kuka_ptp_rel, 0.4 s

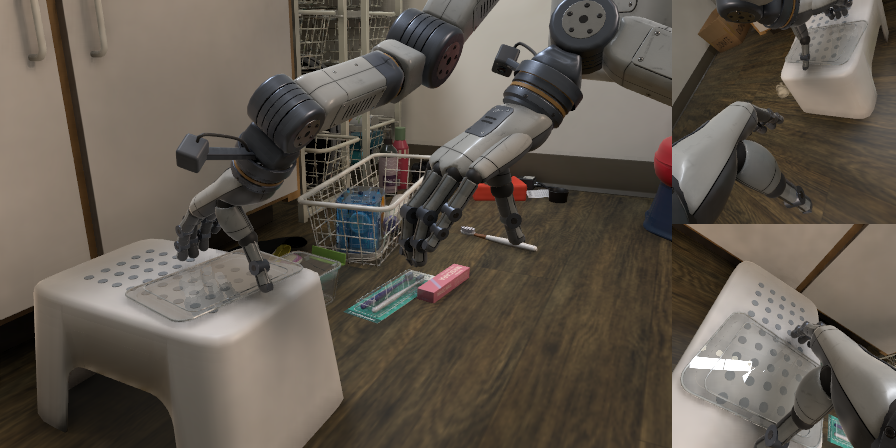R joints 44 -10 -44 42 -14 -86 98, 534 -57 193, 2 0 -100, 54 -84 1, 96, tips 14 -28 114, 21 122 114, 4 122 115, -13 123 111, -29 119 91. L joints -9 29 -39 138 -11 -87 47, 300 98 259, 0 0 -100, -100 0 0, 96, tips 15 12 123, 21 -106 124, 4 -106 125, -13 -107 122, -28 -104 102. Torso joints 19. Camera 566 594 463, -25 -92 -32, -96 27 -3

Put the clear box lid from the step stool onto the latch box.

R: PTP_REL {A1 1.68, A2 -0.78, A3 -4.22, A4 -6.59, A5 3.66, A6 4.48, A7 3.17}
L: PTP_REL {A1 -0.05, A2 0.02, A3 -0.01, A4 -0.20, A5 0.01, A6 0.19, A7 0.05}
